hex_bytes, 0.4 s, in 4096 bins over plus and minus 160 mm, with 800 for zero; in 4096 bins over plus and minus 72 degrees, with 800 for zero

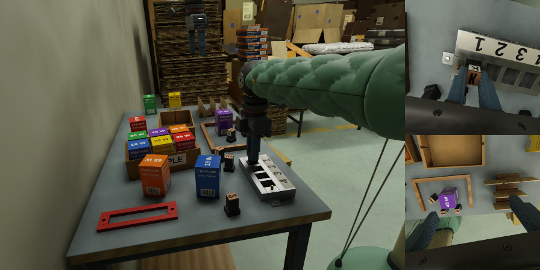R -23 70 912, 0 100 0, -31 0 95, 110. L 126 320 561, 0 100 0, 17 0 -99, 19. Camera 372, -2 41 91, 100 5 0

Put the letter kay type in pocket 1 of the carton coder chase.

8008008008008008000007FE8047FC8078007FEB3A
